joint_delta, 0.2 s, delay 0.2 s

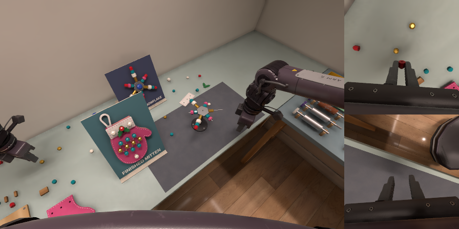R joints 85 45 -109 82 -67 0 64, 519 -281 884, 0 0 -100, -89 46 0, 30. L joints 84 89 -111 88 -62 1 -101, 352 548 880, 0 0 -100, -19 -98 0, 13. Torso joints 806. Base. Head 2 54. Camera 128 3 1507, 58 2 -82, 3 -100 0

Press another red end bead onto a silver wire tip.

R484497499486516495502500 L488481500524515486454487 B500500500
